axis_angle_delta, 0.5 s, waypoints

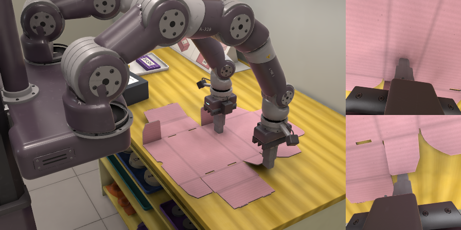R 530 -193 38, 1 0 -100, 100 2 1, 0. L 534 53 15, 0 0 -100, -100 0 0, 0. Base. Camera -152 -862 737, 42 75 -51, 87 -49 -1

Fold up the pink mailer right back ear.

right position: 0.1 0.8 0.6; rotation: 0.57 -0.82 -0.03 0.6; gripper: 0.0
left position: -0.2 -0.1 -1.0; rotation: -0.23 0.97 -0.06 0.4; gripper: 0.0
base: 0.0 0.0 0.0
